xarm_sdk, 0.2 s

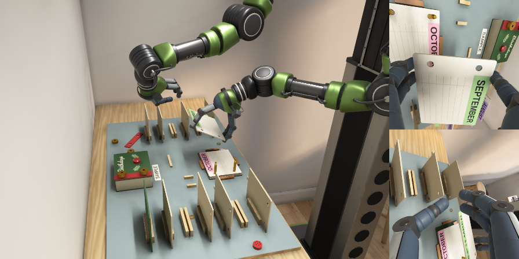R 556 -173 1044, -65 -56 -51, -69 15 71, 15, tips 0 -17 145, 12 15 147, -12 16 147. L 457 -41 967, 47 -7 -88, 88 0 47, 104, tips 0 61 145, 12 -60 147, -12 -60 146. Base. Camera 726 867 1484, -21 -85 -48, -97 23 1
right.set_servo_cartesian([555.6, -173.0, 1043.5, 125.9, -28.9, -68.6])
right.set_gripper_position(100)
right.move_thumb(0.0, -16.5, 145.1)
right.move_index(11.5, 15.4, 146.7)
right.move_middle(-11.5, 15.6, 146.8)
left.set_servo_cartesian([456.7, -41.3, 966.8, 152.1, 3.6, 88.3])
left.set_gripper_position(699)
left.move_thumb(0.0, 60.9, 145.3)
left.move_index(11.5, -59.7, 146.9)
left.move_middle(-11.5, -60.0, 146.2)
base.move(0.0, 0.0, 0.0)

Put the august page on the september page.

right.set_servo_cartesian([574.8, -207.9, 1028.5, 138.3, -31.7, -72.9])
right.set_gripper_position(102)
right.move_thumb(0.0, -15.9, 145.1)
right.move_index(11.5, 15.5, 146.6)
right.move_middle(-11.5, 15.7, 146.8)
left.set_servo_cartesian([443.8, -21.7, 948.5, 162.1, 2.4, 88.9])
left.set_gripper_position(598)
left.move_thumb(0.0, 44.7, 147.3)
left.move_index(11.5, -47.5, 148.3)
left.move_middle(-11.5, -46.3, 147.9)
base.move(0.2, 0.1, 0.0)
